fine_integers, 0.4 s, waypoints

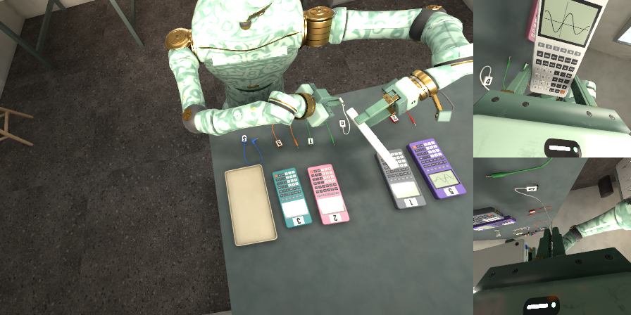R 507 240 907, -32 81 -49, -94 -34 6, 4. L 598 283 938, 31 -79 -52, 20 -48 85, 75. Camera 883 18 1481, -37 -12 -92, 4 99 -14
50686,23998,90703,-18873,13694,11488,445,59835,28252,93822,20897,4103,2155,7548

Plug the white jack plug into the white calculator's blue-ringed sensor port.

51570,24421,90727,-19145,12935,11087,31,59835,28274,93866,20900,4086,2193,5946
